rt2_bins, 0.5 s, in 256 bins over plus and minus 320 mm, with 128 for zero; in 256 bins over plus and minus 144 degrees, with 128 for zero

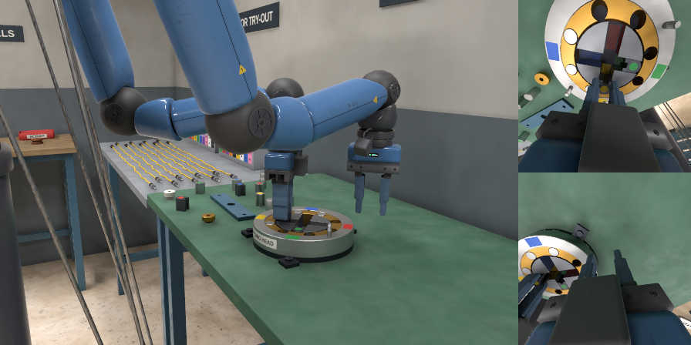R 533 -164 934, 0 0 -100, 64 -77 0, 35. L 396 -60 920, 0 0 -100, -78 -63 0, 22. Base. Camera -86 -719 1188, 53 82 -23, 84 -54 0

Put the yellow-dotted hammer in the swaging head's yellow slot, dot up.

0 128 128 128 128 128 128 161 128 128 126 128 128 128 169 128 128 128
